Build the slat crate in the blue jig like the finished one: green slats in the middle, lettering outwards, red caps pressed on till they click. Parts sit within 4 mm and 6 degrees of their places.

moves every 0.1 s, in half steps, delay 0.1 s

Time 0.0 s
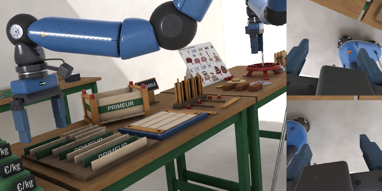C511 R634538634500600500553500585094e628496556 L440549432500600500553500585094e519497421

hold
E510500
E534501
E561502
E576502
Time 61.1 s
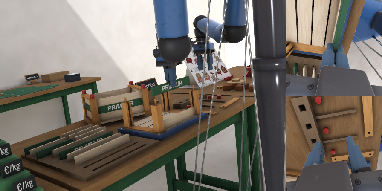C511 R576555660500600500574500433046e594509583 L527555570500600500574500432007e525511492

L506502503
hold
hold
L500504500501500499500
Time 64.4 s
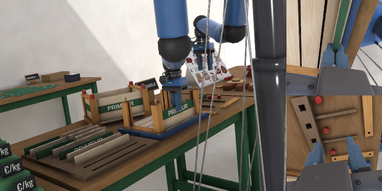C511 R576555659500600500574500433046e594509583 L528580571500600500574500432007e525511491

hold
L500502500500500500527
hold
hold
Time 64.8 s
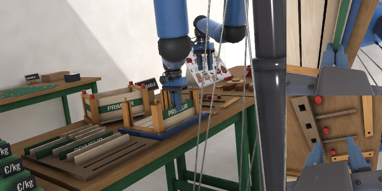C511 R576555659500600500574500433046e594509583 L529580571500600500574500432007e525511491

hold
hold
hold
hold
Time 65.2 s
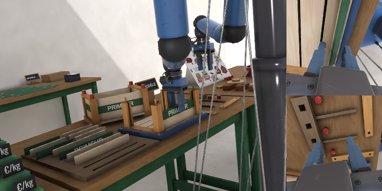C511 R576555659500600500574500433046e594509583 L529580571500600500574500432034e525511491

hold
L500486497
L499464499
L480446502
L449440504
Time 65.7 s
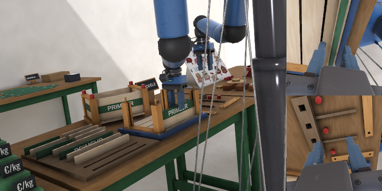C511 R576555659500600500574500433046e594509583 L528575571500600500574500432034e525511491

L424444498
L410452486
L407468469
L409484451
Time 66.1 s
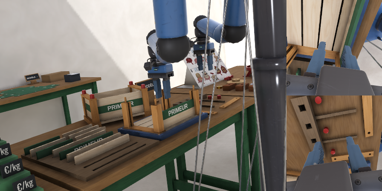C511 R576555660500600500574500433046e594509583 L511563569500600501574500433034e524511489

L414496438499502501500
L417504433
L421512429
L427522423
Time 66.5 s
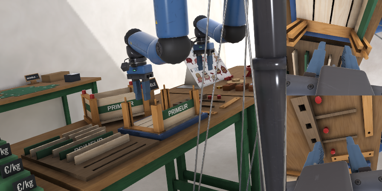C511 R576555659500600500574500433046e594509583 L491562556501600500573500432034e525511482

L431530419
L434530419
L437530422
L440530425
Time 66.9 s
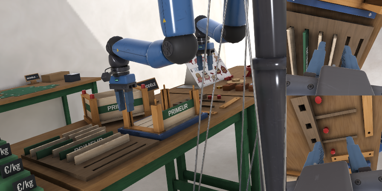C511 R576555659500600500574500433046e594509583 L476568538501600500573500432034e529511478

L448524436
L462516454
L478512474
L492506488
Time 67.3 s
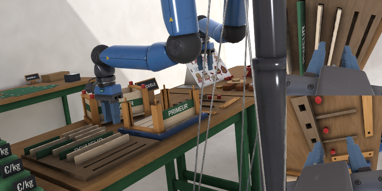C511 R576555659500600500574500433046e594509583 L466573526500600500573500432034e530511479

hold
hold
hold
L490516490
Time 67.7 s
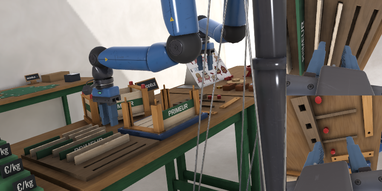C511 R576555659500600500574500433046e594509583 L466573525500600500573500432034e531511479

L478534477
L470548468
L467554465500500500487
L475552474
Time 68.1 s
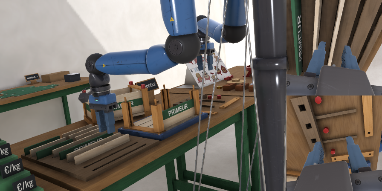C511 R576555659500600500574500433046e594509583 L460582520500600500573500432034e528511481

L489544486
L496536496
L500532500
L503518500
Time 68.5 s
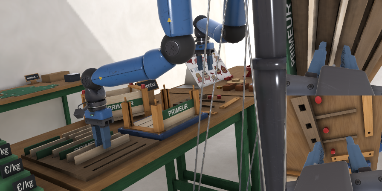C511 R576555659500600500574500433046e594509583 L458592517500600500573500432021e526511482

hold
L500500500
L500500500500500500479
hold
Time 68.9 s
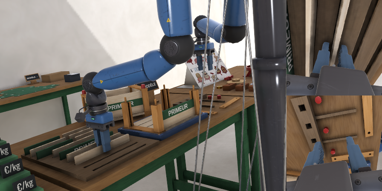C511 R576555659500600500574500433046e594509583 L458593517500600500573500432014e526511482

hold
hold
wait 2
L500480500
L503458503
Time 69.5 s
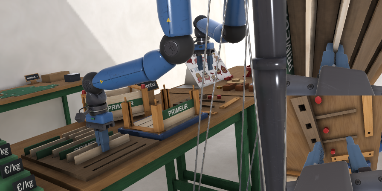C511 R576555659500600500574500433046e594509583 L458593517500600500573500432007e527511482

L512438510
L522424515
L528412520
L532406525
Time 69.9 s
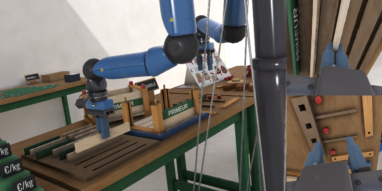C511 R576555659500600500574500433046e594509583 L461578520500600500573500432007e531511479

L539408529
L549416537
L562438548
L576460557
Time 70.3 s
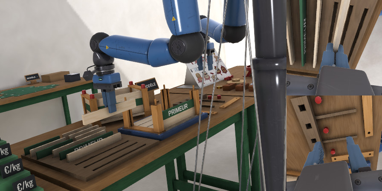C511 R576555659500600500574500433046e594509583 L471558527499600500573500432007e532511476

L585480563
L585494566
L585500566
L586502567
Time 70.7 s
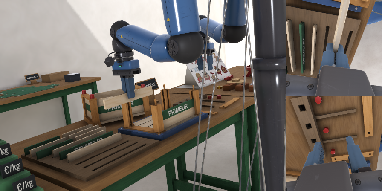C511 R576555659500600500574500433046e594509583 L487554539499600499573500432007e531511474

L587502566
L586500567
L586502567
L586500567
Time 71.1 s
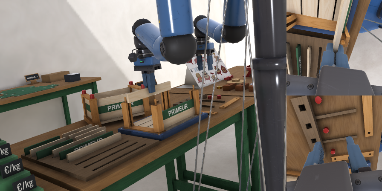C511 R576555659500600500574500433046e594509583 L508554555499600500573500432007e525511480

L583500564
L578500559
L558504544501498499500
L536508529
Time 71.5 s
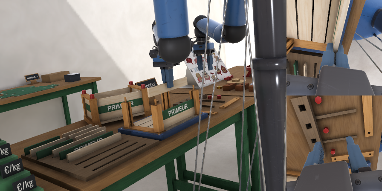C511 R576555659500600500574500433046e594509583 L524555567500600499573500432007e525511489

L517506515
hold
hold
L499502499501500499500
